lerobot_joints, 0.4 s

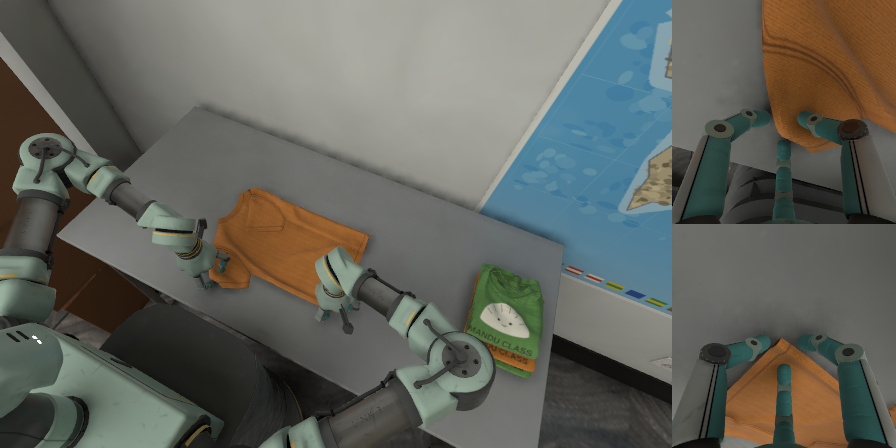R joints 101 44 -112 120 -116 86 126, 430 -198 19, 2 2 -100, -23 97 2, 37, tips 0 -27 147, 23 13 147, -23 13 147. L joints 100 37 -112 133 -122 85 37, 367 138 19, 5 -3 -100, 82 -56 6, 37, tips 0 27 147, 23 -13 147, -23 -14 147. Torso joints 209. Base. Camera 153 -308 888, 49 21 -85, 43 -90 3
{"right_j1.pos": 100.6, "right_j2.pos": 44.2, "right_j3.pos": -111.8, "right_j4.pos": 119.5, "right_j5.pos": -116.3, "right_j6.pos": 85.7, "right_j7.pos": 125.8, "right_grip.pos": 26, "right_thumb_x.pos": 0.0, "right_thumb_y.pos": -26.6, "right_thumb_z.pos": 146.7, "right_index_x.pos": 23.3, "right_index_y.pos": 13.3, "right_index_z.pos": 146.6, "right_middle_x.pos": -23.0, "right_middle_y.pos": 13.5, "right_middle_z.pos": 146.6, "left_j1.pos": 100.4, "left_j2.pos": 36.7, "left_j3.pos": -111.8, "left_j4.pos": 133.1, "left_j5.pos": -122.3, "left_j6.pos": 84.9, "left_j7.pos": 37.4, "left_grip.pos": 26, "left_thumb_x.pos": 0.0, "left_thumb_y.pos": 26.5, "left_thumb_z.pos": 146.7, "left_index_x.pos": 23.3, "left_index_y.pos": -13.3, "left_index_z.pos": 146.9, "left_middle_x.pos": -23.1, "left_middle_y.pos": -13.6, "left_middle_z.pos": 146.7, "t1.pos": 209.1, "forward.pos": 0.0, "left.pos": 0.0, "turn_left.pos": 0.0}

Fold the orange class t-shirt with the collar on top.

{"right_j1.pos": 99.9, "right_j2.pos": 44.1, "right_j3.pos": -112.0, "right_j4.pos": 119.4, "right_j5.pos": -116.8, "right_j6.pos": 85.3, "right_j7.pos": 126.1, "right_grip.pos": 26, "right_thumb_x.pos": 0.0, "right_thumb_y.pos": -27.2, "right_thumb_z.pos": 146.8, "right_index_x.pos": 23.6, "right_index_y.pos": 13.6, "right_index_z.pos": 146.8, "right_middle_x.pos": -22.9, "right_middle_y.pos": 13.2, "right_middle_z.pos": 146.0, "left_j1.pos": 99.9, "left_j2.pos": 36.7, "left_j3.pos": -112.0, "left_j4.pos": 133.0, "left_j5.pos": -122.9, "left_j6.pos": 84.7, "left_j7.pos": 37.7, "left_grip.pos": 26, "left_thumb_x.pos": 0.0, "left_thumb_y.pos": 26.5, "left_thumb_z.pos": 146.7, "left_index_x.pos": 23.8, "left_index_y.pos": -13.5, "left_index_z.pos": 146.6, "left_middle_x.pos": -23.0, "left_middle_y.pos": -13.6, "left_middle_z.pos": 146.8, "t1.pos": 209.0, "forward.pos": 0.0, "left.pos": 0.0, "turn_left.pos": 0.0}
